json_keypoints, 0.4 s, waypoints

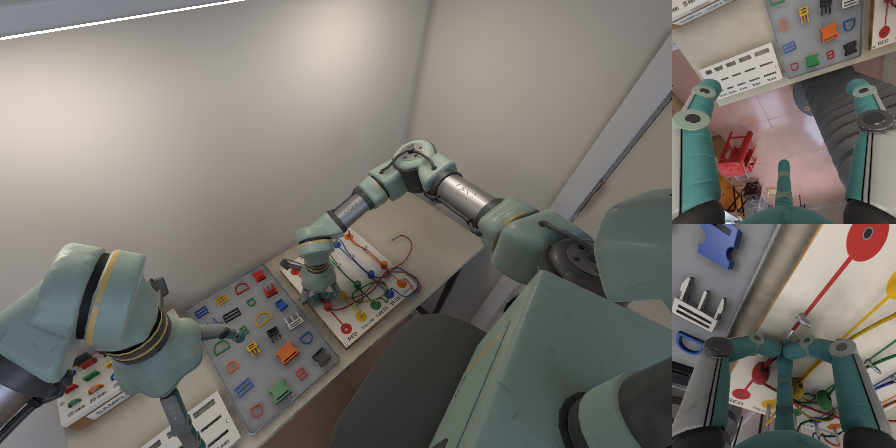R 469 -164 781, 0 0 -100, -14 -99 0, 4, tips 0 -12 132, 6 5 132, -8 6 132. L 405 172 1070, 0 0 -100, 0 -100 0, 142, tips 0 82 147, 71 -41 147, -71 -41 147. Base. Camera 159 149 1537, 43 -54 -73, -78 -62 -1
{"right": {"points": [468.5, -163.3, 901.0, 470.5, -152.0, 781.0, 467.1, -175.4, 781.1], "thumb": [0.0, -11.9, 131.8], "index": [5.9, 4.8, 131.9], "middle": [-8.0, 5.7, 131.6]}, "left": {"points": [405.1, 171.7, 1190.4, 404.8, 90.7, 1070.3, 404.8, 252.8, 1070.4], "thumb": [0.0, 82.0, 146.6], "index": [71.1, -41.1, 146.5], "middle": [-71.1, -41.0, 146.5]}, "base": [0.0, 0.0, 0.000]}

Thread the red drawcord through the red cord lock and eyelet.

{"right": {"points": [469.3, -162.0, 905.0, 471.8, -152.7, 785.0, 467.0, -172.1, 785.1], "thumb": [0.0, -9.1, 130.3], "index": [2.9, 2.1, 129.6], "middle": [-5.5, 3.0, 129.3]}, "left": {"points": [405.1, 172.3, 1190.2, 405.0, 91.3, 1070.1, 405.0, 253.4, 1070.2]}, "base": [-0.1, -0.1, 0.000]}
